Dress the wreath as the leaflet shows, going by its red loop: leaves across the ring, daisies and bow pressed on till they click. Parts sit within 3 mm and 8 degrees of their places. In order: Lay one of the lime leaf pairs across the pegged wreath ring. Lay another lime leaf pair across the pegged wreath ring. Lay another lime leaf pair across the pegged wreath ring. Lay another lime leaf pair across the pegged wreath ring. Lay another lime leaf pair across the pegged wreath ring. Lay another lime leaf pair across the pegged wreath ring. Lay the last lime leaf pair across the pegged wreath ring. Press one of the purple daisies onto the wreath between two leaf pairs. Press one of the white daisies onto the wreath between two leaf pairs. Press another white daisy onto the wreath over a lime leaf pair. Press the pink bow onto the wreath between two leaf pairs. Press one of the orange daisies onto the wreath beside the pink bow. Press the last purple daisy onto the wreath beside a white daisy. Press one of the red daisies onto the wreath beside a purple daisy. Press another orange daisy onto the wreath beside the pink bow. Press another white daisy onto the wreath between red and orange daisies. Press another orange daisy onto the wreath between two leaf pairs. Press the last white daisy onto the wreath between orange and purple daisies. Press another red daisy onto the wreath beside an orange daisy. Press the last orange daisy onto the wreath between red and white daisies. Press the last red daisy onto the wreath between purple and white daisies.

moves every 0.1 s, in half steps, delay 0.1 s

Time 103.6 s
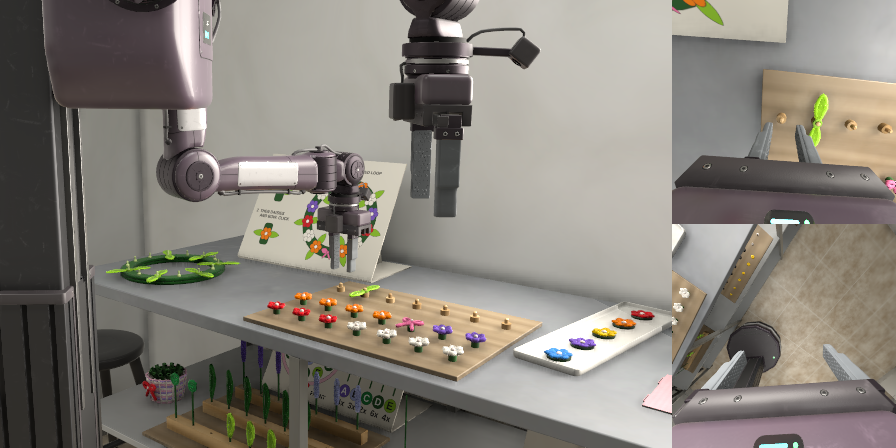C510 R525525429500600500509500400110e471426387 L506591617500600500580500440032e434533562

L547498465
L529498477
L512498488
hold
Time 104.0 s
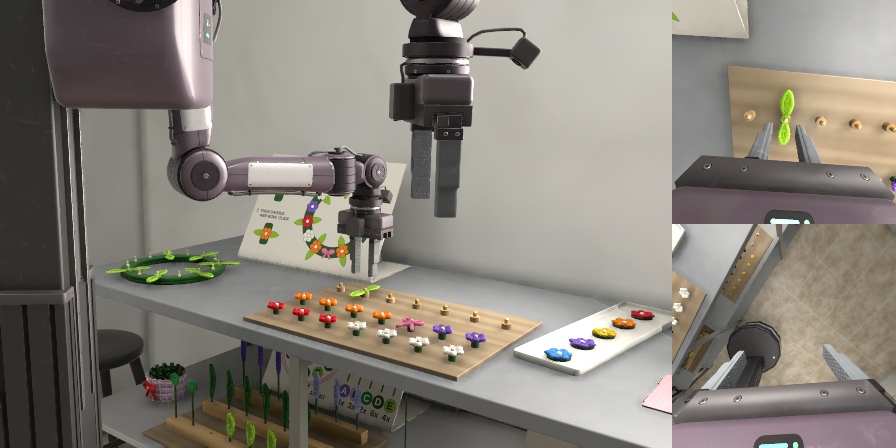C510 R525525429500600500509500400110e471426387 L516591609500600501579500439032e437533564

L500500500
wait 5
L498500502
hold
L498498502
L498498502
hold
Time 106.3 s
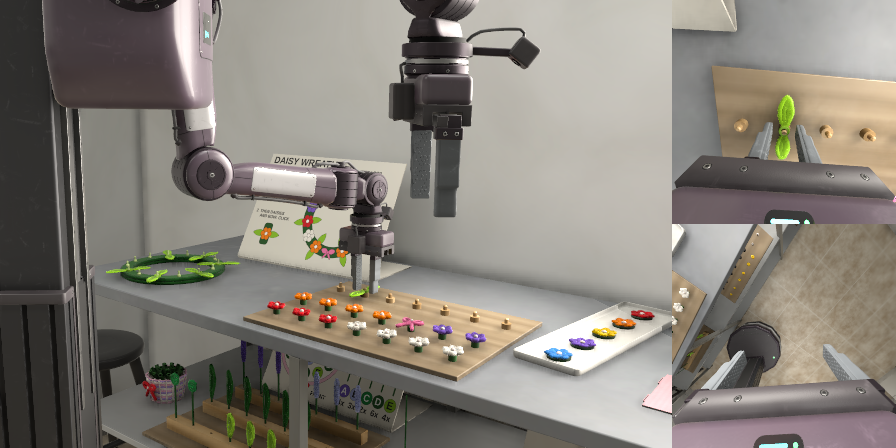C510 R525525429500600500509500400110e471426387 L516600610500600500579500439032e440532563

hold
hold
hold
hold
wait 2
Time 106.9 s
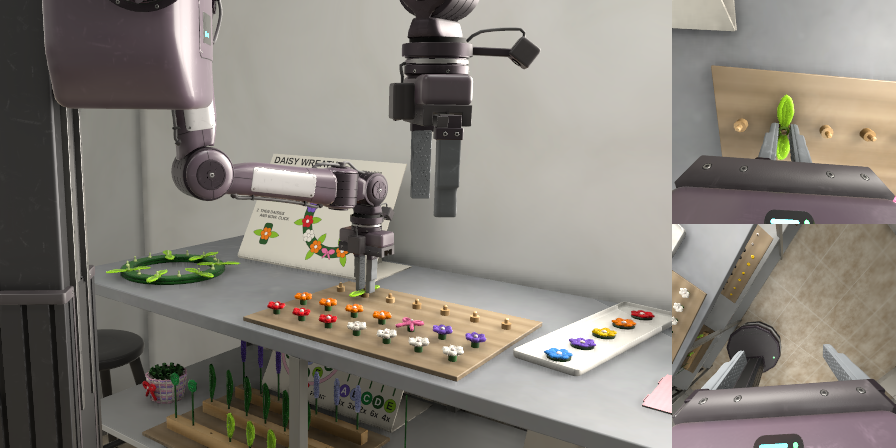C510 R525525429500600500509500400110e471426387 L516600610500600500579500439015e440532563

hold
L498498500500500500493
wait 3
L498488502
L498474502
L496464504
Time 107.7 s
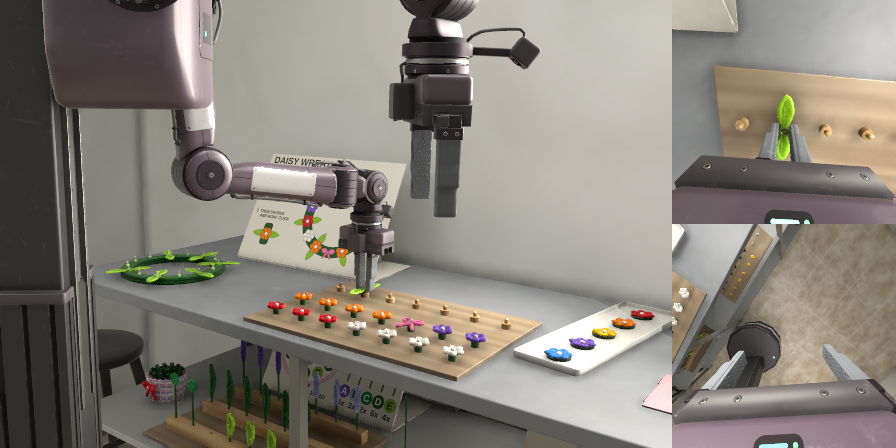C510 R525525429500600500509500400110e471426387 L516597610500600500579500439015e439532563

L492460508500496500500
L481472523500490500500
L469486541500482500500
L450494560500474500500
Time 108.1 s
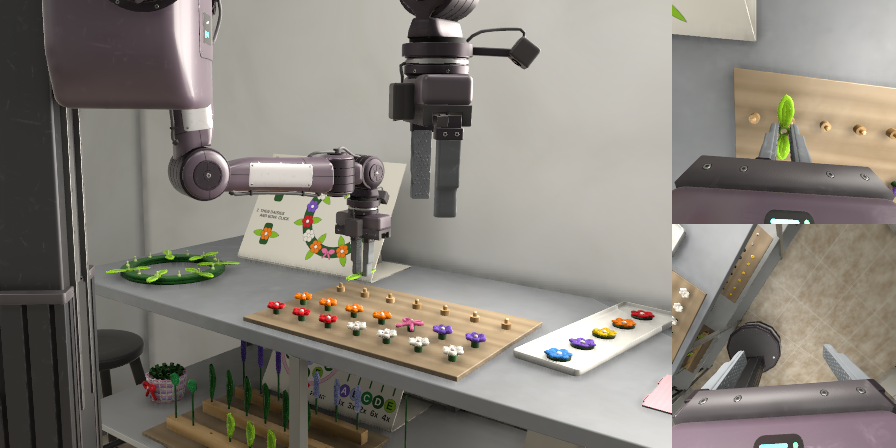C510 R525525429500600500509500400110e471426387 L513591613500600500582500443015e438533564

L436498574500468500500
L424500576500464500500
L420500572500462500500
L414500565500462500500
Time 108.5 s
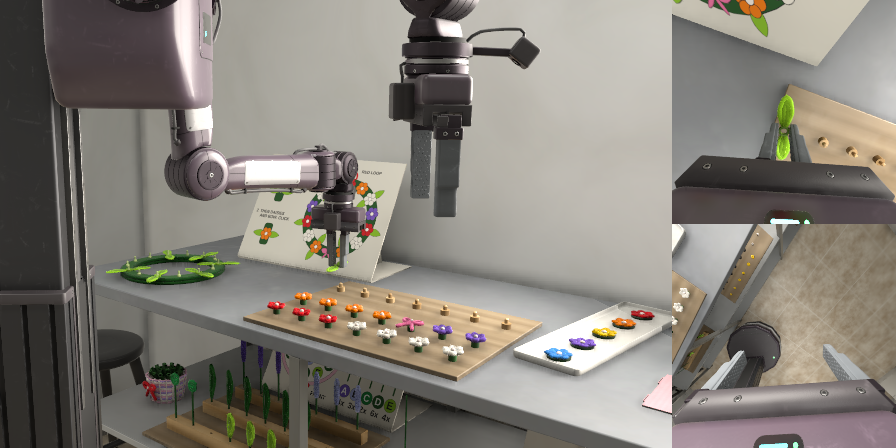C510 R525525429500600500509500400110e471426387 L497591631500600500595500469015e437533564

L412500561500464500500
L408500555502464502500
L404498551502464502500
L401498545500464500500
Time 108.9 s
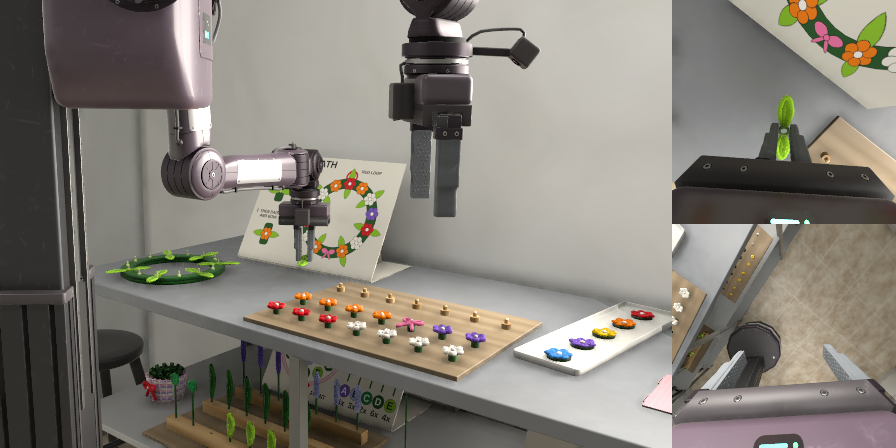C510 R525525429500600500509500400110e471426387 L477591644500600500600500496015e435533564

L401500539500464500500
L399500537500462502500
L397498535500462502500
L397498529500464500500
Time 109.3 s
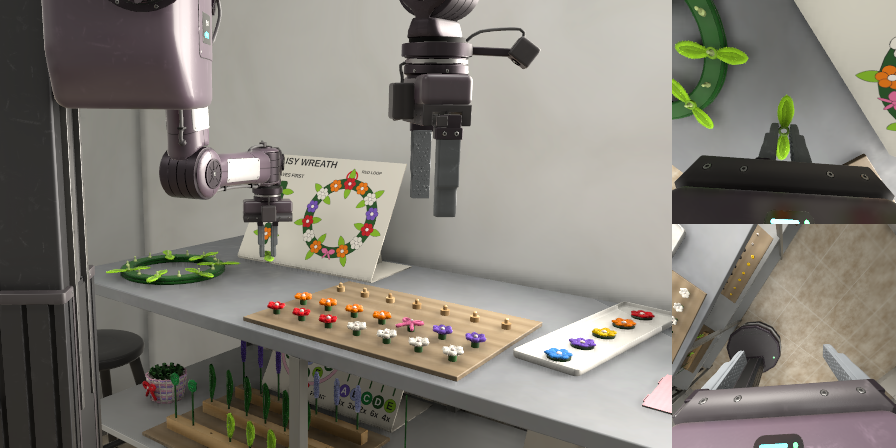C510 R525525429500600500509500400110e471426387 L458591651500600500598500521015e434533565

L397500527502464500500
L395500525502464502500
L395498525500464502500
L393498525500462500500
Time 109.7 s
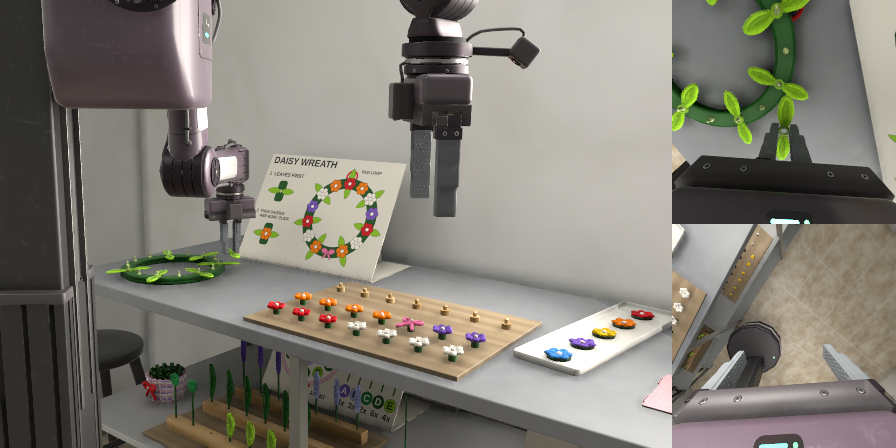C510 R525525429500600500509500400110e471426387 L432591658500600500586500551015e433532569

L395500523500462500500
L395500523500464502500
L393498525500464502500
L393498525500464500500
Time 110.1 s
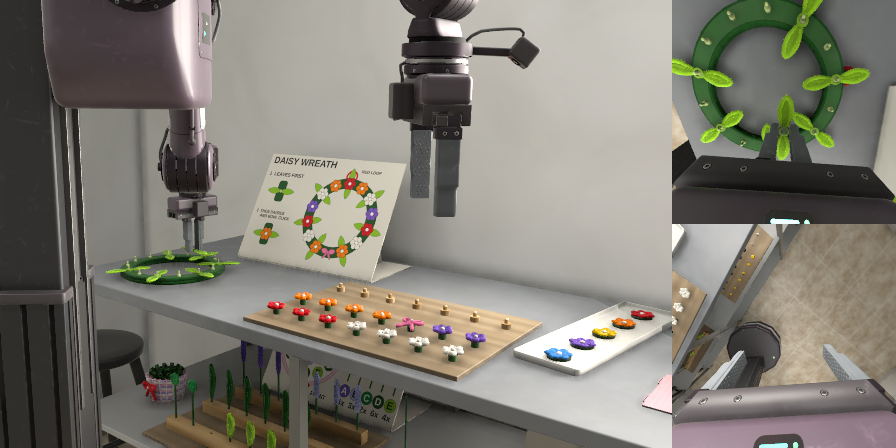C510 R525525429500600500509500400110e471426387 L409591663500600500569500573015e430531578

L395500527502464500500
L397500529502462502500
L401498531500464502500
L415498529500470500500
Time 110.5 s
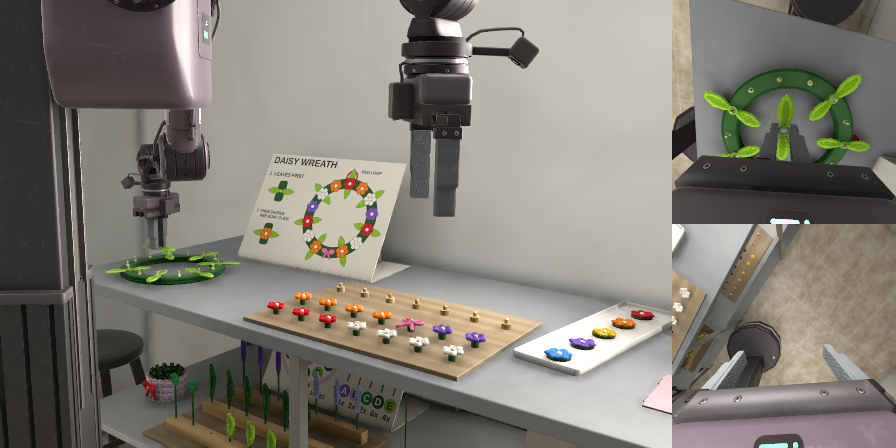C510 R525525430500600500509500400110e471426387 L387591670500600500546500589015e424526591

L433498524500476500500
L456498515500484502500
L474498509502490502500
L488498504
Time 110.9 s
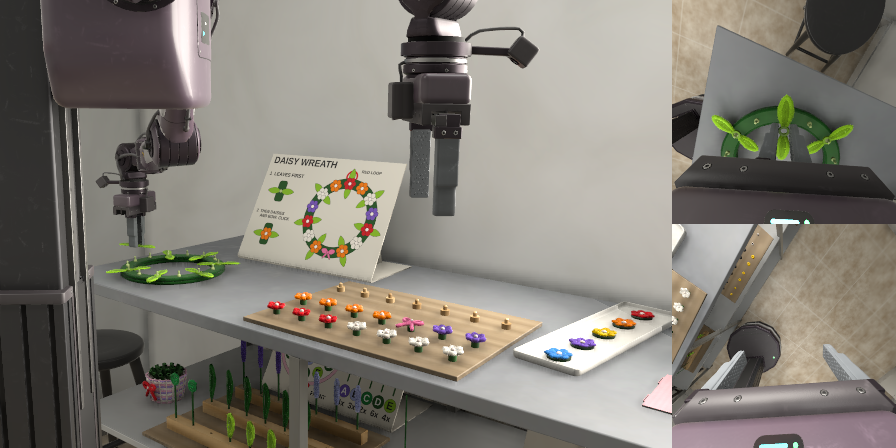C510 R525525430500600500509500400110e472426387 L377591675500600500533500594015e419521598

hold
hold
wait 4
L498498496
hold
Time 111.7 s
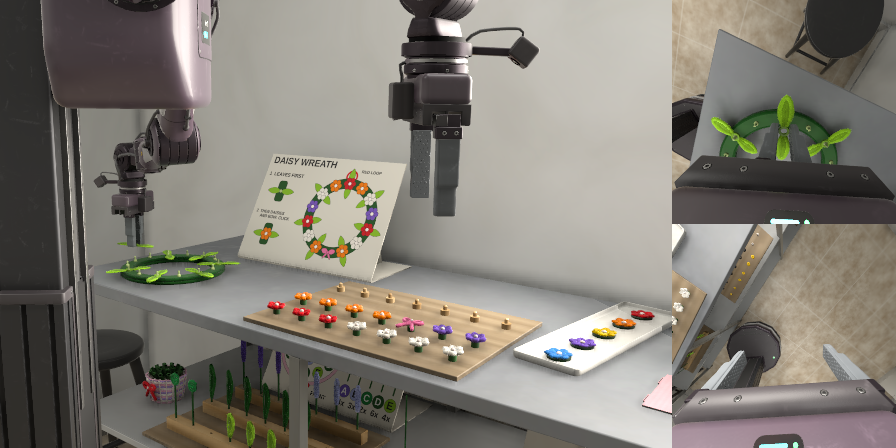C510 R525525430500600500509500400110e472426387 L376591675500600500533500594015e419521598

hold
hold
L498510498
L498520496
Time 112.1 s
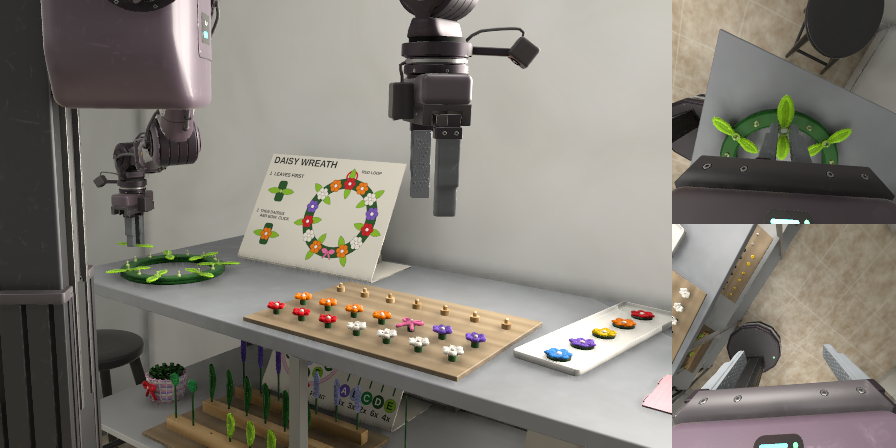C510 R525525430500600500509500400110e472426387 L376591674500600500533500594015e419521598

L498526496
L498526498
L500524500
L500520500
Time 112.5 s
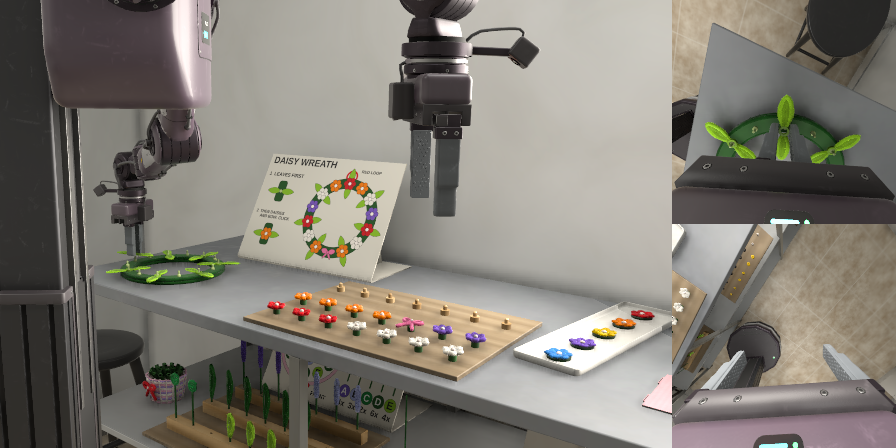C510 R525525430500600500509500400110e472426387 L376598674500600500533500594015e420520600

L498516498
L498512498
hold
hold
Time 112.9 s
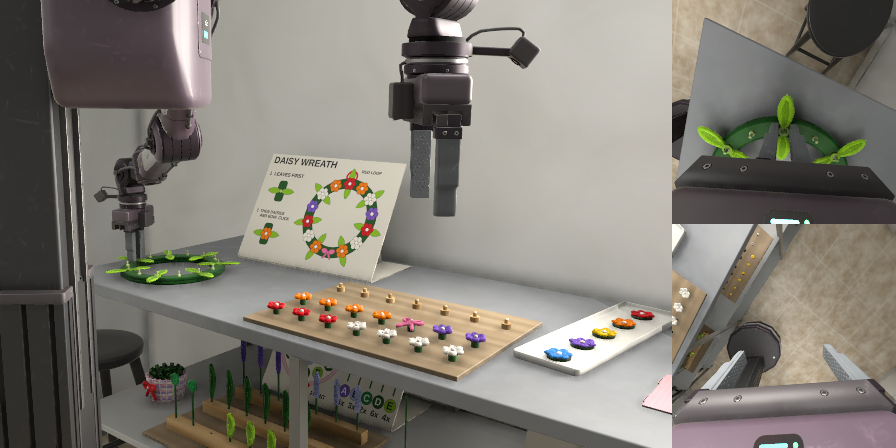C510 R525525430500600500509500400110e472426387 L376600674499600500533500594015e419520600

L498502498498500498515
L498502498498500498510
hold
hold
hold
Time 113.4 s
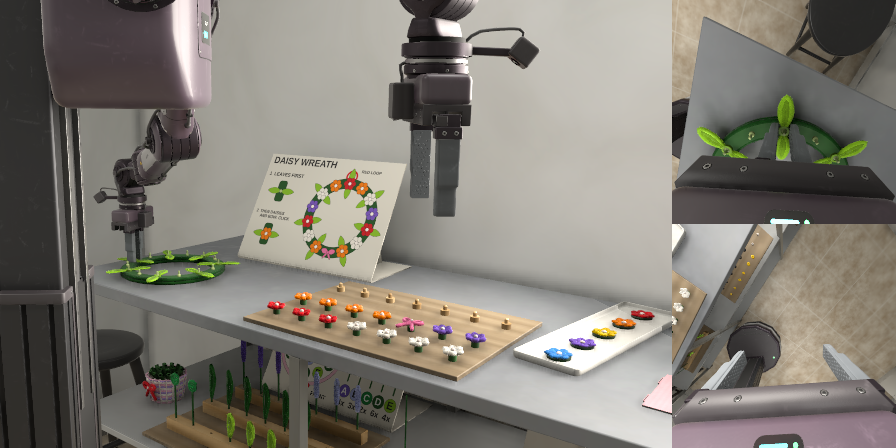C510 R525525430500600500509500400110e472426387 L376601674500600499533500594025e419519601

hold
L498496498
L498486498
L500474498
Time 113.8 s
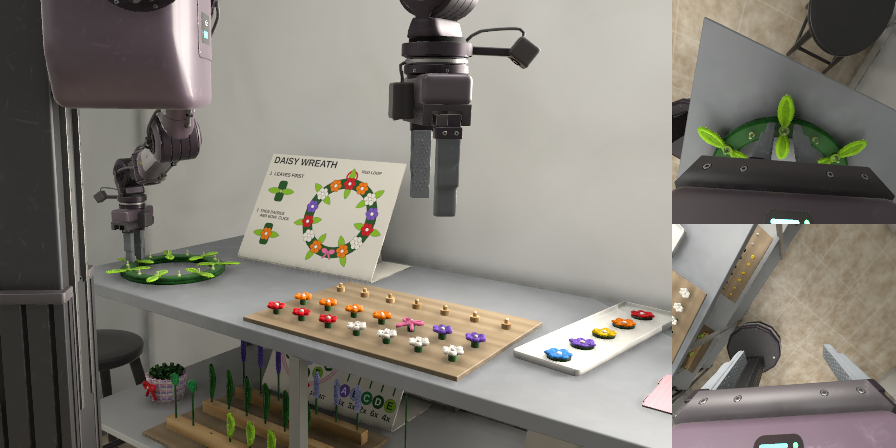C510 R525525430500600500509500400110e472426387 L376599674500600500533500594025e419520600

L502464498500502500500
L508462496500504500525
L526470493500508500500
L548480489500516500500
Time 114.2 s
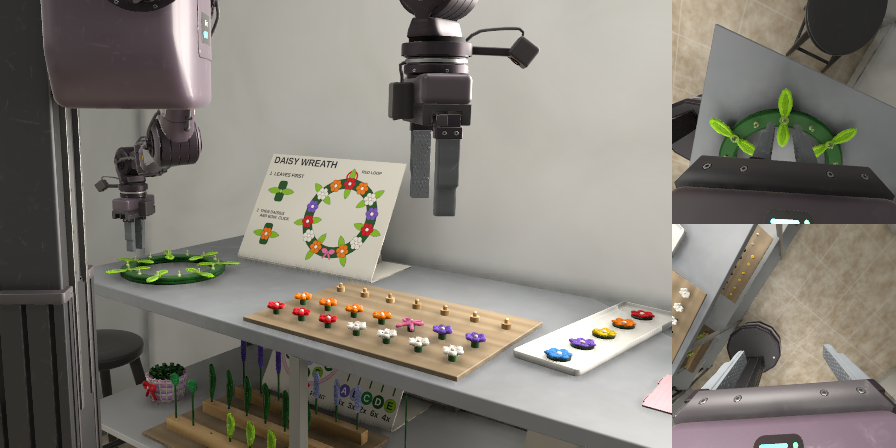C510 R525525430500600500509500400110e472426387 L378593674500600500535500594025e420521598

L575490482500524500500
L597498477500530500500
L605500473500534498500
L605500471500534498500
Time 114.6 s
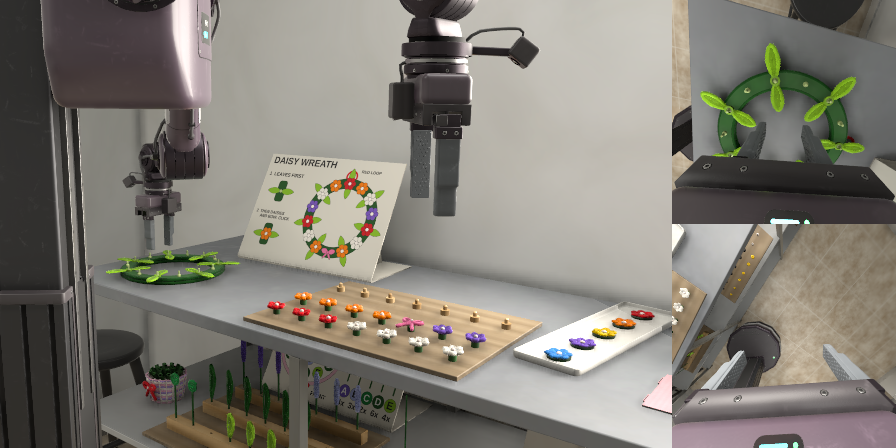C510 R525525430500600500509500400110e472426387 L399591669500600500555500583050e428528585

L603500469500534500500
L601500465498534500500
L601500463498534498500
L599500461500534498500
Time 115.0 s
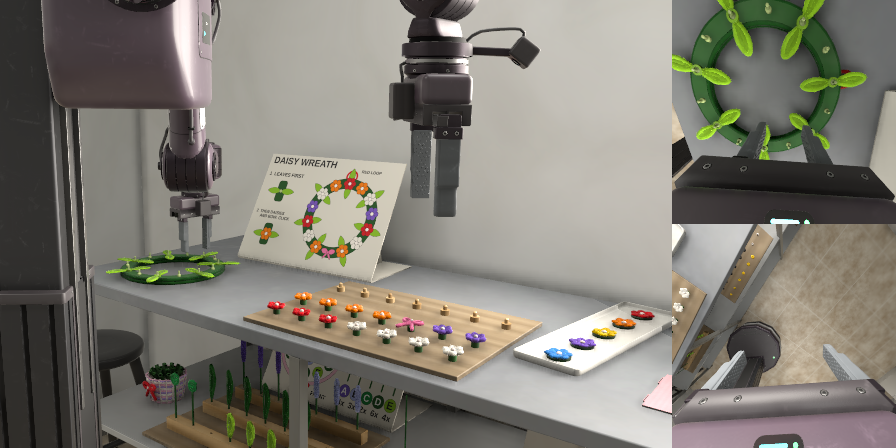C510 R525525429500600500509500400110e471426387 L422591661499600500575501566050e432532573

L599500459500534498500
L599500457500534498500
L597500455500534498500
L596500451500534500500
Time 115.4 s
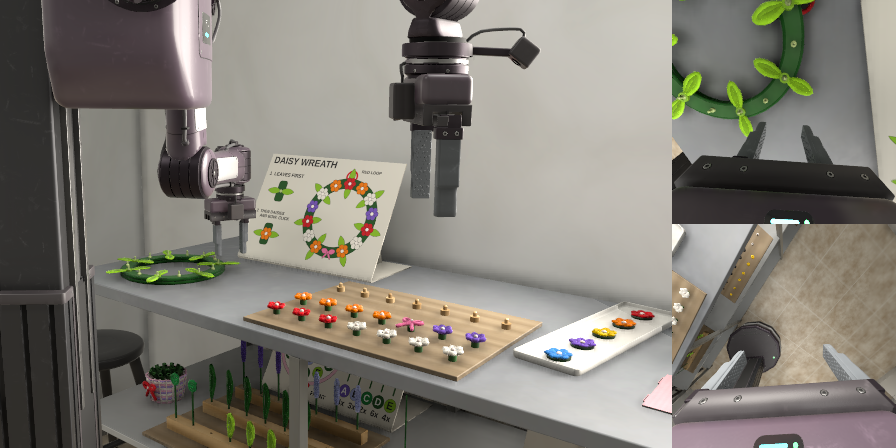C510 R525525429500600500509500400110e471426387 L441591653500600500588500547050e433533565

L594498449500534500500
L592498447498534498500
L592500445498534498500
L590500443500534500500
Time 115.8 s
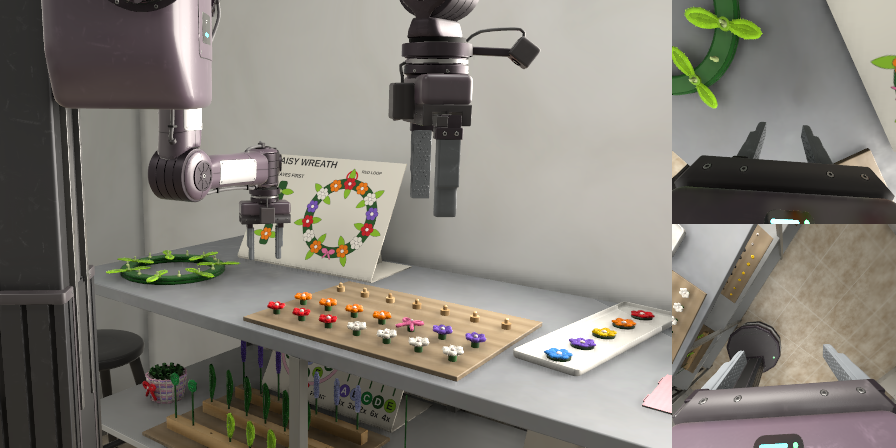C510 R525525429500600500509500400110e471426387 L465591639500600500598500519050e430533557

L588500439500534500500
L586500437500534498500
L586500435498534498500
L584500433498534500500
